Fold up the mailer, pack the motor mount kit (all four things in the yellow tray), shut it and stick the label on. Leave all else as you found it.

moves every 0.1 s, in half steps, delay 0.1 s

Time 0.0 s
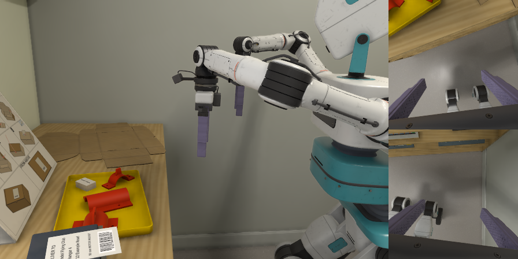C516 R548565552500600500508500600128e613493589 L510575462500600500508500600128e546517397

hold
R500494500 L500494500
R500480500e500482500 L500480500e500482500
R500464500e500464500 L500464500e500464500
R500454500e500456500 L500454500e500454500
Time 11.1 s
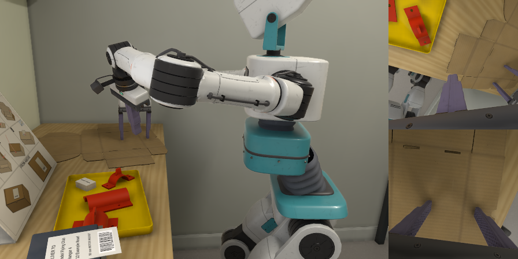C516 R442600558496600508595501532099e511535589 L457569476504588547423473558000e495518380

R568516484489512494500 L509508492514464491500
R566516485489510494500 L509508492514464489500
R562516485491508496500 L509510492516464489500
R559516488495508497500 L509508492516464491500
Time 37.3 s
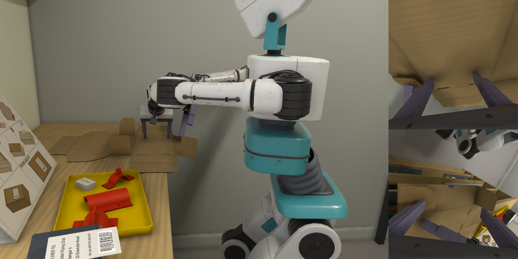C516 R493589556483573434528439426128e575531622 L462598564493581558401500488090e486532454

R494436532516498499500
R493444546519482504500
R496474550518462511500
R495496554519450513500
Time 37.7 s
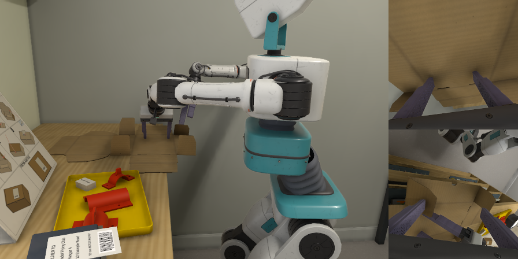C516 R493579563487580442537450422128e572531622 L462598564493581559401500488090e486532454

R497506556519446513500e457506499
R494512552519446513500
R491512547521446512500
R489514535521446512500
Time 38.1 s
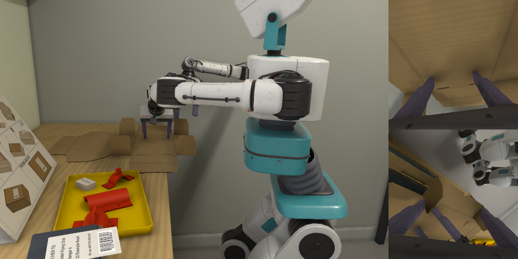C516 R492579574500587452570465438128e563533621 L462598564493581558401500488090e486532454

R489512525519446513500
R487514519519446513500
R485514515521448514500
R482516514521448514500
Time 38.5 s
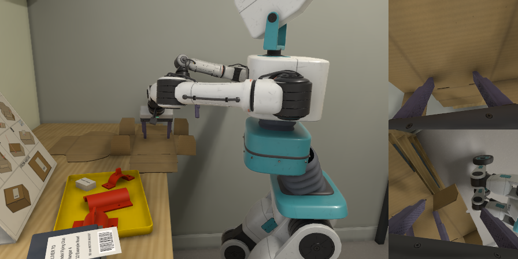C516 R490582579508594467593481468128e554534619 L462598564493581558401500488090e486532454

R482516512519446513500
R482516512519446513500
R484514511519452513500
R487508509512470508500
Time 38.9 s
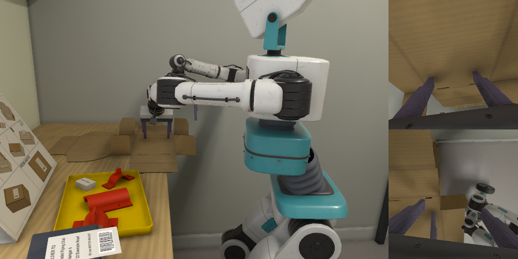C516 R486584581508599485600493505128e549535618 L462598564493581558401500488090e486532454

hold
R498504502
hold
R498508502
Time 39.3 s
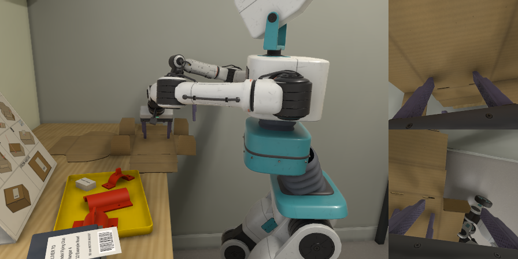C516 R485585582506599489599495514128e548535617 L462598564493581558401500488090e486532454

R498526502
R494542501
R471524498
R448492494498500502500
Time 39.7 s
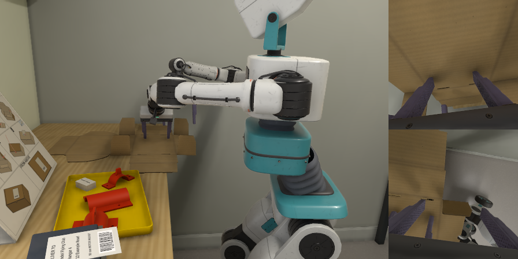C516 R485590581507599489599495513128e547537617 L462598564493581558401500488090e486532454

R440466494500500508500
R442454495498502513500
R431460493497502517500
R425466493497502517500
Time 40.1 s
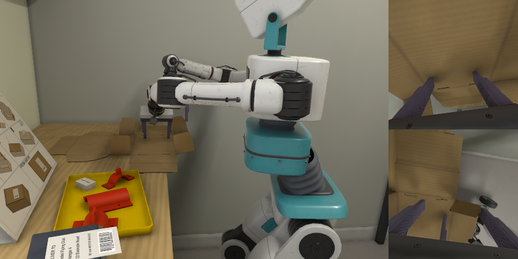C516 R474582580502599488599500513128e539535613 L462598564493581558401500488090e486532454

R417482492498502519500e468486484
R417496492498502519500e474494485
R419512494498502519500
R427522494498502519500
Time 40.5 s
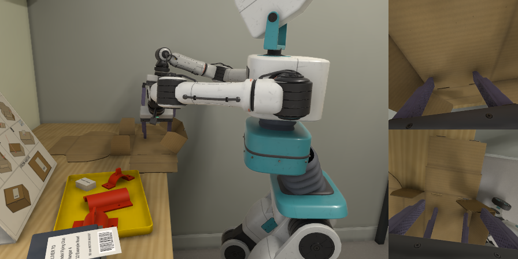C516 R458577578491599486599510512128e531534608 L462598564493581559401500488090e486532454

R453522499
R484512503
R518496507500500500500
R545482509501500496500
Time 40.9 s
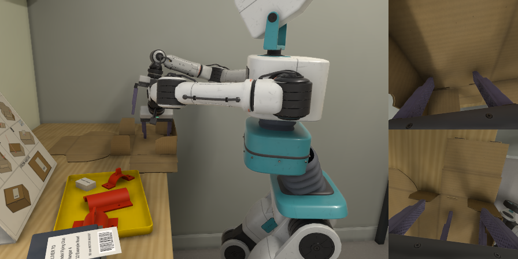C516 R451579577486598486598515511128e530534608 L462598564493581559401500488090e486532454

R553470508502498491500
R542464506502498487500
R486478501500498490500
R425498493
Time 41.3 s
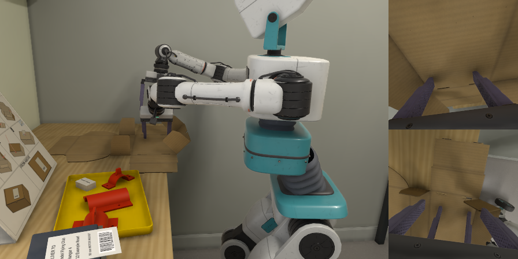C516 R460572578493599487599509512128e530531608 L462598564493581558401500488090e486532454

R397508486
R393512487
R402528489
R414550491
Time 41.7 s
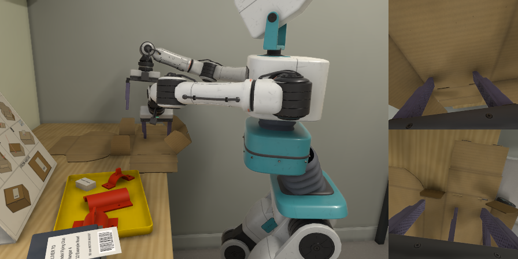C516 R440573575495599486599507512128e512528591 L462598564493581558401500488090e486532454

R442578497
R476592503
R516558507502500498500
R543506510503500493500
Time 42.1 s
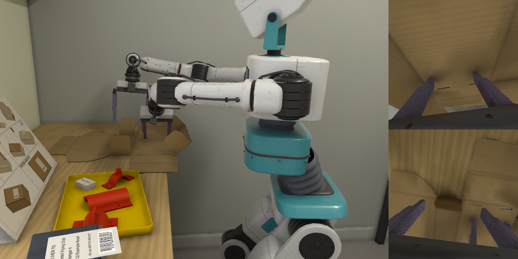C516 R431589574495599487599506512128e509533586 L462598564493581558401500488090e486532454

R549470510502500487500
R549456510502498479500
R555458511503496473500
R564464514504496469500
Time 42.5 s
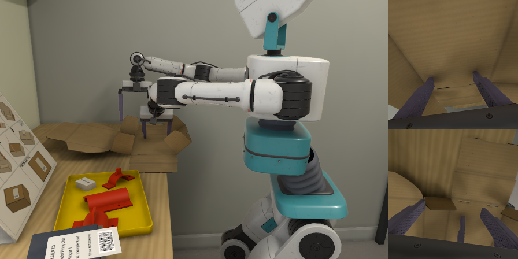C516 R441581575504599489599497514128e511529589 L462598564493581559401500488090e486532454

R570474514502498471500e506472507 Le503512505
R572486514503498475500e519470525
R575500516502498479500e532480538
R572512514501500484500e537490543
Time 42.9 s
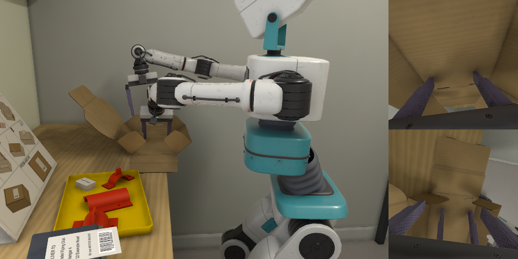C516 R455574578521597492597481516128e515523594 L462598564493581559401500488090e486532454

R564524514500500488500e541492543
R551532510499500494500e540494539
R530534506498502509500e545498542
R507530503496504519500
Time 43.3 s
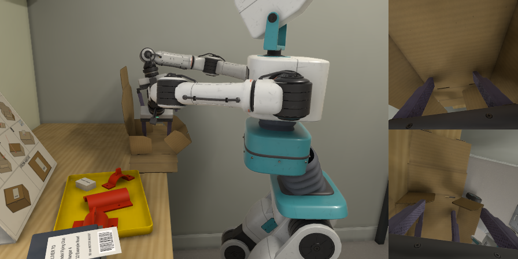C516 R467579580523597492596478516128e525522604 L462598564493581559401500488090e486532454

R484518499496504519500
R462506495497502515500
R452504493496502513500
R452508493498502513500
